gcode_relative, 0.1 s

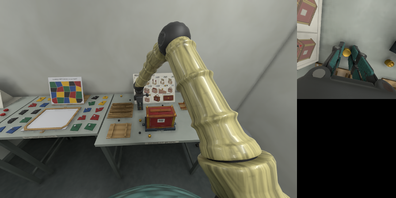R 839 -133 25, 0 -1 -100, -98 21 -1, 23. Base. Camera 134 -23 648, 78 -21 -59, -26 -97 0

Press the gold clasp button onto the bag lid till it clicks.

G91 G1 X0.0 Y0.0 Z0.0 A0.0 B0.0 C0.0 S0.0
